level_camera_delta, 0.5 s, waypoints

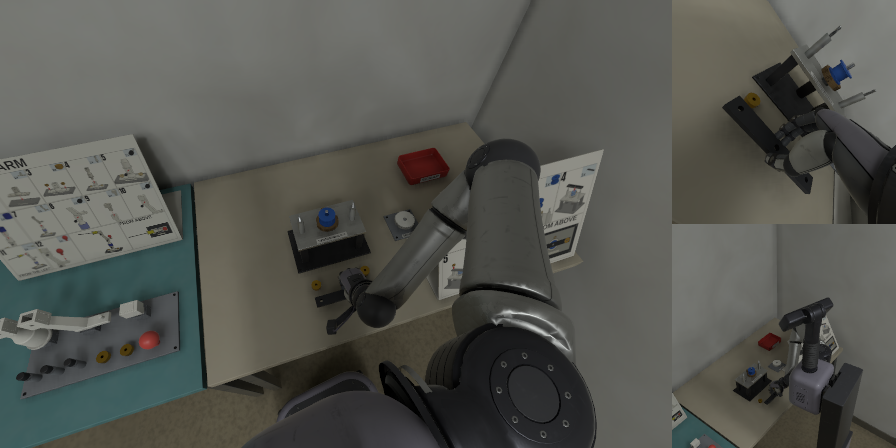R 29 697 246, 0 100 0, -30 0 95, 20, tips 13 24 104, 19 56 105, 5 56 105, -8 36 47. Base. Head -24 57. Camera 743, 0 84 54, 100 0 0

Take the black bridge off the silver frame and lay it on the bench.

R503533489500500500485t501511497i500495499m500495498r500500500 B500500500 E500499
